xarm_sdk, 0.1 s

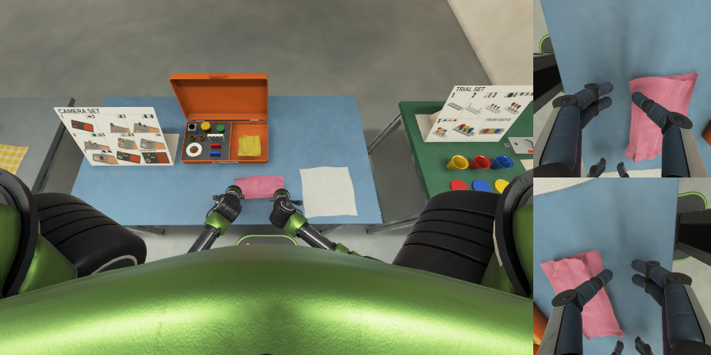R 308 -60 42, 7 0 -100, -100 7 -7, 26, tips 0 -22 145, 12 21 147, -12 21 147. L 322 132 43, 7 -1 -100, 100 -3 7, 26, tips 0 22 146, 12 -21 147, -12 -21 146. Base. Head 0 69. Camera 87 0 953, 36 0 -93, 0 -100 0
right.set_servo_cartesian([307.5, -60.2, 42.5, -176.1, 0.0, -93.9])
right.set_gripper_position(174)
right.move_thumb(0.0, -22.0, 145.4)
right.move_index(11.5, 21.2, 147.0)
right.move_middle(-11.5, 20.6, 146.8)
left.set_servo_cartesian([321.6, 131.5, 42.6, 176.1, 0.6, 88.0])
left.set_gripper_position(176)
left.move_thumb(0.0, 22.3, 145.5)
left.move_index(11.5, -20.8, 146.9)
left.move_middle(-11.5, -21.2, 146.4)
base.move(0.0, 0.0, 0.0)
head.move(0.0, 68.7)

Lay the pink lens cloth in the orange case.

right.set_servo_cartesian([308.2, -61.1, 42.0, -176.1, 0.0, -93.9])
right.set_gripper_position(176)
right.move_index(11.5, 21.3, 147.0)
right.move_middle(-11.5, 21.6, 146.8)
left.set_servo_cartesian([322.1, 131.6, 43.2, 176.2, 0.6, 88.5])
left.set_gripper_position(186)
left.move_thumb(0.0, 23.3, 145.5)
left.move_index(11.5, -20.9, 146.8)
left.move_middle(-11.5, -21.3, 146.4)
base.move(0.0, -0.1, 0.0)
head.move(0.0, 68.6)
